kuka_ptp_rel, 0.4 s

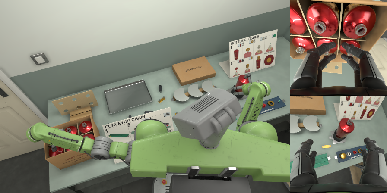R joints 25 -31 94 65 42 -105 88, 553 -374 268, 64 -14 -75, 13 -95 29, 126, tips 18 -74 147, 18 74 147, -18 74 147, -18 -74 147. L joints 85 29 55 35 75 -143 -87, 210 757 234, 31 9 -94, -40 91 -5, 13, tips 19 14 147, 18 -14 146, -18 -15 146, -18 15 147. Torso joints 681. Base. Camera -240 165 1297, 57 8 -82, 5 -100 -6

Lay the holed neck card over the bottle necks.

R: PTP_REL {A1 -0.01, A2 0.09, A3 -0.03, A4 -0.09, A5 -0.02, A6 0.02, A7 -0.01}
L: PTP_REL {A1 -3.46, A2 2.49, A3 2.21, A4 -3.51, A5 -2.53, A6 0.78, A7 9.71}
L: GRIP(20.4)
L: SET_thumb({thumb_x 0.0, thumb_y 4.5, thumb_z -0.2})
L: SET_index({index_x 0.0, index_y -3.9, index_z 0.0})
L: SET_middle({middle_x 0.0, middle_y -2.9, middle_z 0.0})
L: SET_ring({ring_x 0.0, ring_y 3.2, ring_z -0.7})
